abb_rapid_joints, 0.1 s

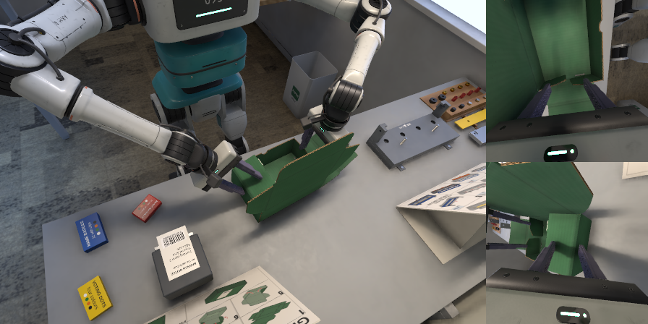R joints 107 38 -137 105 -55 14 37, 487 -67 93, 22 62 -76, 2 -78 -63, 59. L joints 85 33 -95 88 -92 84 -35, 494 160 86, -4 0 -100, -100 -1 4, 83. Torso joints 388. Base. Camera 777 -290 749, -46 31 -83, 49 87 6
T_ROB_R: MoveAbsJ [106.7,38.0,-136.5,105.3,-55.3,13.7,36.9], vmax, fine, tool0;
T_ROB_R: g_MoveTo 59.2;
T_ROB_L: MoveAbsJ [84.7,32.8,-94.9,87.6,-92.4,83.5,-34.5], vmax, fine, tool0;
T_ROB_L: g_MoveTo 83.3;
Set_torso [388.3];
Set_base [0.0,0.0,0.0];

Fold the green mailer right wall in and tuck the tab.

T_ROB_R: MoveAbsJ [115.5,27.2,-145.7,107.3,-69.5,10.2,59.9], vmax, fine, tool0;
T_ROB_R: g_MoveTo 56.1;
T_ROB_L: MoveAbsJ [83.9,32.4,-95.2,86.4,-92.0,83.3,-35.2], vmax, fine, tool0;
T_ROB_L: g_MoveTo 83.7;
Set_torso [384.8];
